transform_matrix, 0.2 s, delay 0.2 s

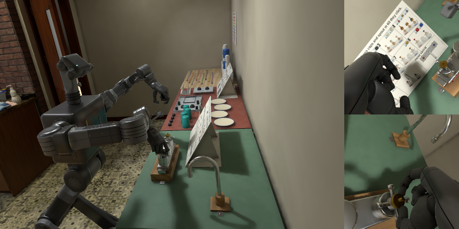R 372 42 131, -1 0 -100, 74 -68 0, 5, tips 11 33 106, 24 62 109, 6 45 63, -10 43 56, -22 42 50. L 339 340 292, 0 0 -100, -94 34 0, 19, tips 17 -23 107, 17 -71 108, 7 -43 74, -10 -40 66, -21 -39 60. Base. Camera 663 -970 747, -19 91 -36, 98 16 -11
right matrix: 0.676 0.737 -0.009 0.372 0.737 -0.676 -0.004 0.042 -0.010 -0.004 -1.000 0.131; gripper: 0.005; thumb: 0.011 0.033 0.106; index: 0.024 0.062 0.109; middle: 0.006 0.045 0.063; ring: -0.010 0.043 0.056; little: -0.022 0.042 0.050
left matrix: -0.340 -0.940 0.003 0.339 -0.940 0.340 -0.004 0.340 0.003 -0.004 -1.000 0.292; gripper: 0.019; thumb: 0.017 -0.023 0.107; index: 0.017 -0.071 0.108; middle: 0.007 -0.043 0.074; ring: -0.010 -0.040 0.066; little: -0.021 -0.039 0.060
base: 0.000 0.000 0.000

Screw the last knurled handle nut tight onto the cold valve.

right matrix: 0.678 0.735 -0.009 0.372 0.735 -0.678 -0.005 0.041 -0.010 -0.003 -1.000 0.131; gripper: 0.000; thumb: 0.019 0.045 0.099; index: 0.021 0.047 0.100
left matrix: -0.340 -0.940 0.004 0.339 -0.940 0.340 -0.003 0.339 0.002 -0.004 -1.000 0.292; ring: -0.010 -0.041 0.066
